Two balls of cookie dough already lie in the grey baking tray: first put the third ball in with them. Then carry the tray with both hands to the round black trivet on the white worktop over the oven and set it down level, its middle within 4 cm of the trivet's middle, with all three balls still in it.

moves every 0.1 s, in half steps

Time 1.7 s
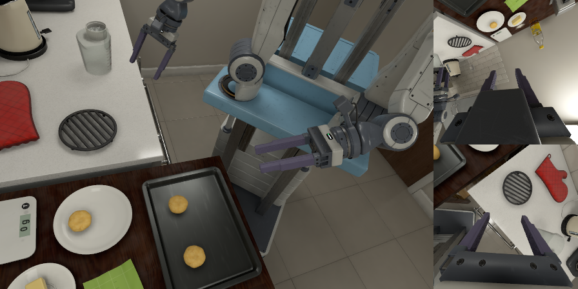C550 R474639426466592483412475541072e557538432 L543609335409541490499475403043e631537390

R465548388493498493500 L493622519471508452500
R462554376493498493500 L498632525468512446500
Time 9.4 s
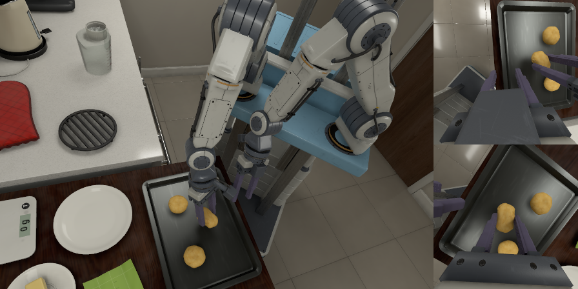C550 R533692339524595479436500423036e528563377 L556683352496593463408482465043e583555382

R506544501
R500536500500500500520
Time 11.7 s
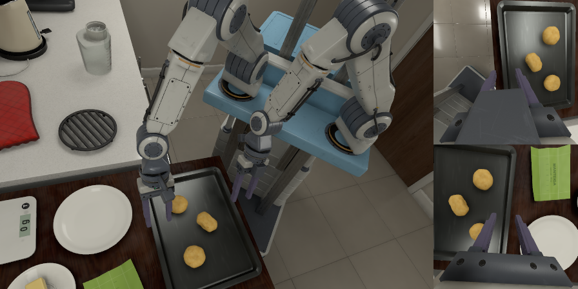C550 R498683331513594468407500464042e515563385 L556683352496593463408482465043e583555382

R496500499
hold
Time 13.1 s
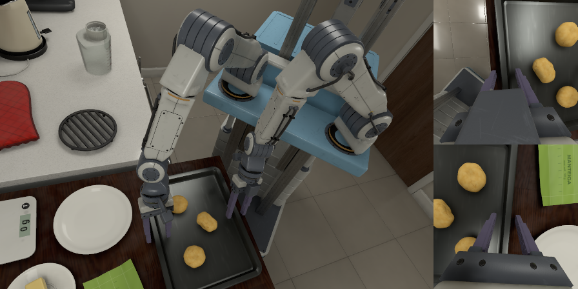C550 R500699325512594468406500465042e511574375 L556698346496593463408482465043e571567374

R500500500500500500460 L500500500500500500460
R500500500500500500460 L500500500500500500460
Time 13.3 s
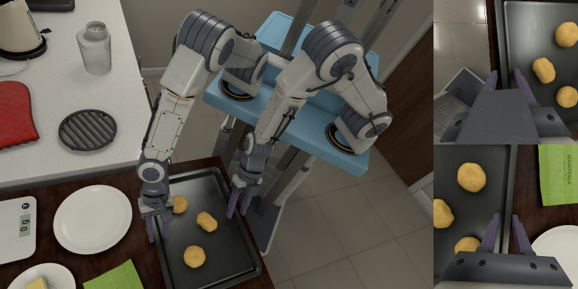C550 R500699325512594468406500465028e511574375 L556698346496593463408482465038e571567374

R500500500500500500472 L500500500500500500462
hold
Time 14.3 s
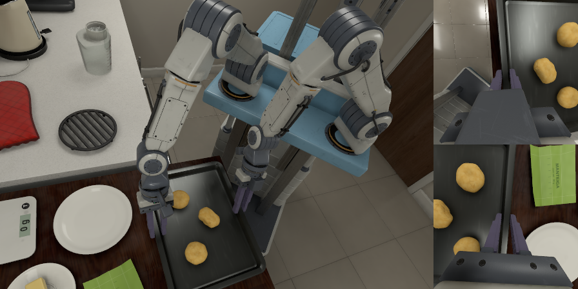C550 R499689325512594468406500466019e514569379 L556689346497593463408483465017e577561376

R505464503 L494462499
R505476503 L494474499
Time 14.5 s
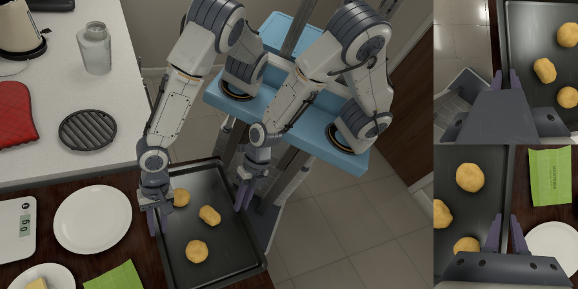C550 R499687325512594468406500466019e514567380 L556687346497593463408483465017e580558377

hold
R506494501
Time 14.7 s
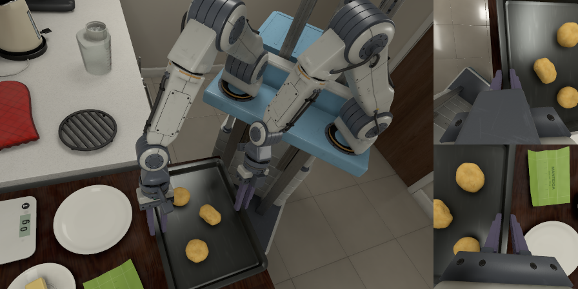C550 R499686325512594468406500466019e515566381 L556686346497593463408483465017e581557377

hold
hold
R498496510500500500500 L486496504500504500500
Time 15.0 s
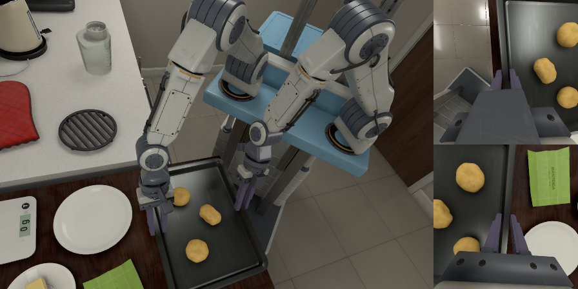C550 R499686325512594468406500466019e515566381 L556686346497593463408483465017e581557377

R487494520500504500500 L479494509500506500500
R471492535500506500500 L466492517500510500500
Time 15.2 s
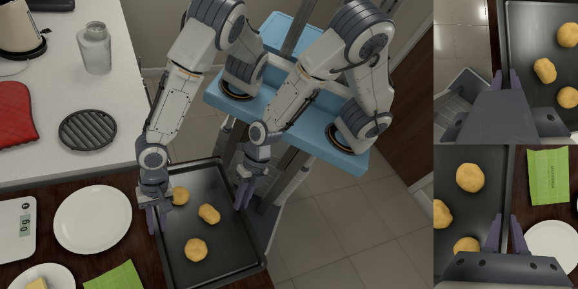C550 R498686326512594468406500467019e514565382 L555686347497593463408483466017e581557377

R459492549500510500500 L455492523500512500500
R443492563500514500500 L440490531500516500500
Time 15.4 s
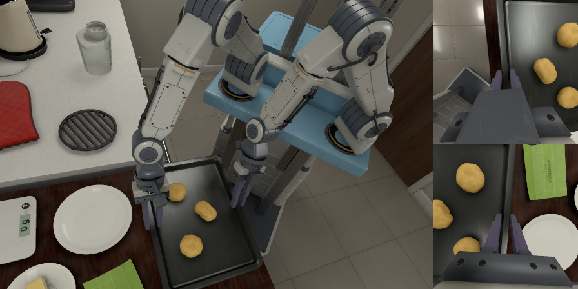C550 R496685328511594468405500468019e513565384 L553685348496593463407483468017e580557379

R431490577500516500500 L429488539500520500500
R420488587500518500500 L418488545500522500500
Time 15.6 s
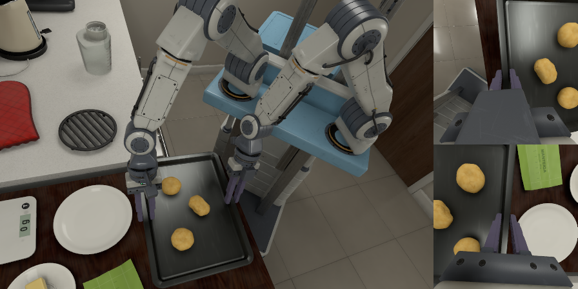C550 R489684335509594467404500474019e510564387 L547684351494593463405483473017e579558381

R415488595500520502500 L412488549500524502500
R412490600500522502500 L409488552500524502500
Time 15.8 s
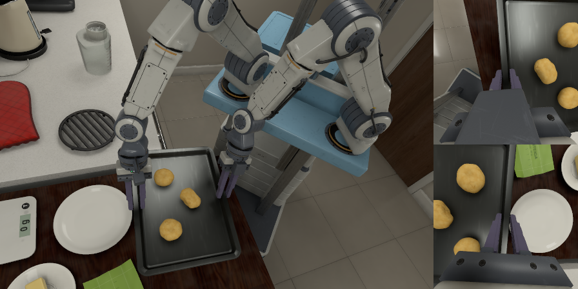C550 R483684340508594466402500478019e506563392 L543684354493593463404483477017e578559383

R410492602500522500500 L405488553500524502500
R408494603500522500500 L403490553500526502500
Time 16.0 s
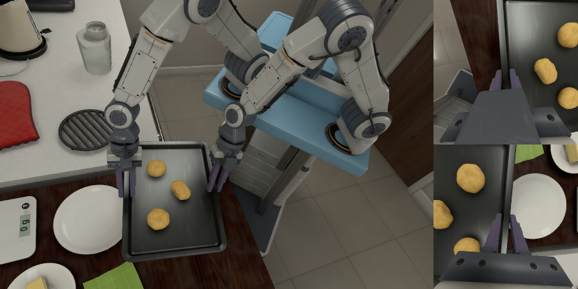C550 R473683350505594466401500486019e503562397 L534683359490593464403483485017e576560386

R408496603500522500500 L401492553500526502500
R410496602500522502500 L401494553500526502500
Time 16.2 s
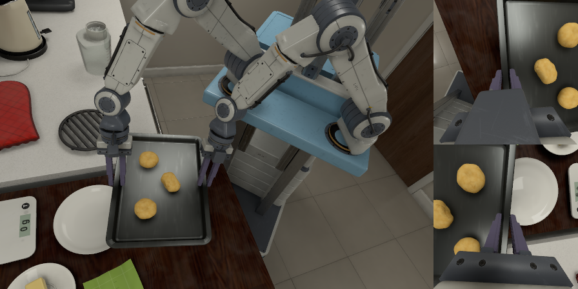C550 R467683356504594466400501491019e499562402 L528683362488593464402483490017e574562388

R410498602500522502500 L399496555500526502500
R410498604500524502500 L397496556500526500500
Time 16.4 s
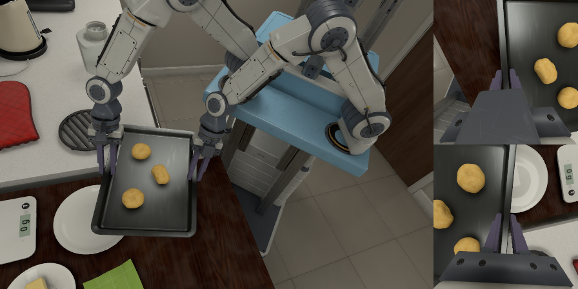C550 R457682366501594465400500499019e495563407 L518683367485593465401483498017e571564390

R410498604500524502500 L395496556500526502500
R410498604500524500500 L395496556500526502500
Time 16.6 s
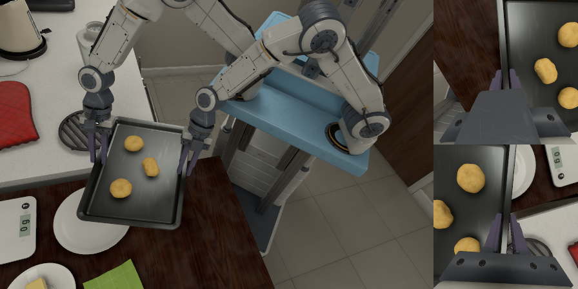C550 R451682372499594465400500505019e492564412 L512683370483593466401483504017e568568392

R412498604500524500500 L393496556500526502500
R412500604500524500500 L391496559502526502500
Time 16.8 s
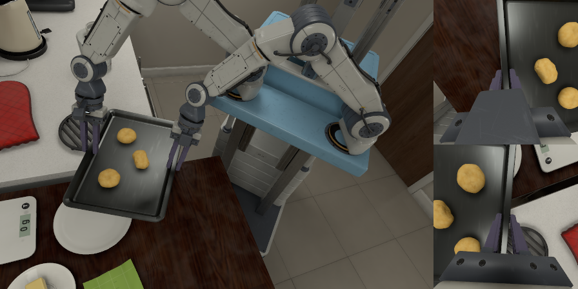C550 R443682381496594465401500511019e489566417 L504683374481592467402483510017e566571394

R413502606500524502500 L391496559502526502500
R413502606502524502500 L389498559500526502500
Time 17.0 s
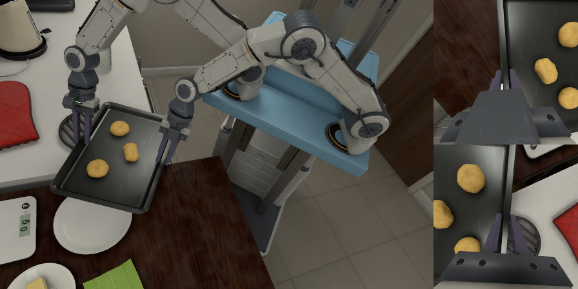C550 R435683389494594466402501518019e486568422 L496683378479593469403484517017e563576396

R415504606502524502500 L387498559500528502500
R416506601500524500500 L389500559500526502500
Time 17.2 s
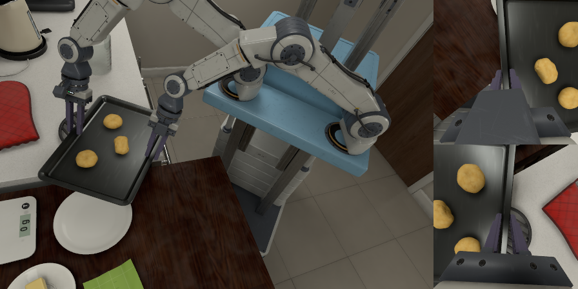C550 R426683400491594467404500527019e483571426 L485683383477593471405484525017e559582398

R421506597500522500500 L393500556500526502500
R434508585500518500500 L406502550501522504500
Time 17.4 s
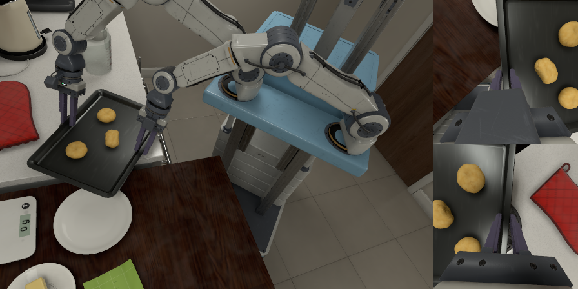C550 R418684408489594467406501533019e480575431 L476684388475593472406484532017e556589399

R446510571500516502500 L419506542501520504500
R461518552500512502500 L438512533501514504500
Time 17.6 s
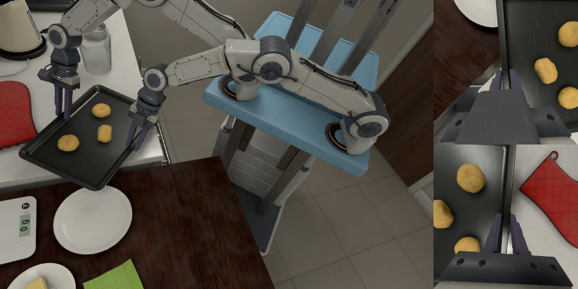C550 R413684414487594468408501538019e478578434 L470685391473593474408484537017e554596400

R473526536 L455520527500510502500
R487528520502504500500 L472522518
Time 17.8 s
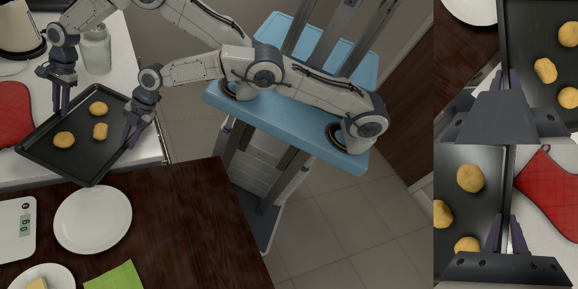C550 R410686418486594468409500541019e477581436 L466687393472593475409484539017e552602401

R497528508 L483520511500504502500
R502522502 L489516508
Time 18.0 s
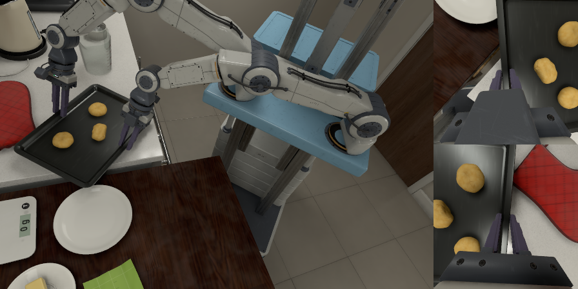C550 R409689419486594469409500542019e475583436 L465689393472593475410484540017e551606401

R504520499 L493512505
L493506505
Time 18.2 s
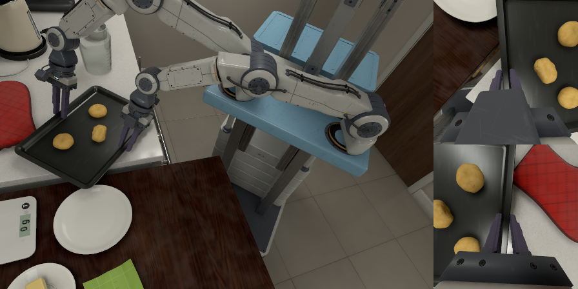C550 R409690419486594469409500542019e475584436 L465691393472593475410484540017e551608401

hold
hold
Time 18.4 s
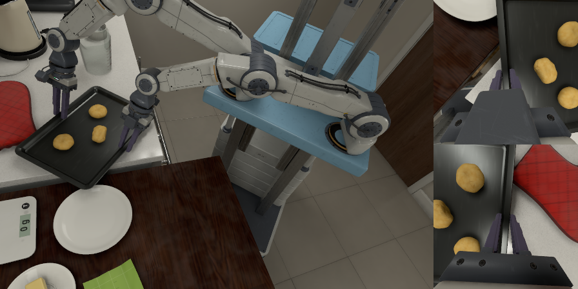C550 R409691419486594469409500542019e475585436 L464691393472593475410484540017e551608402

hold
R506502497500498500524 L495498505500502502525
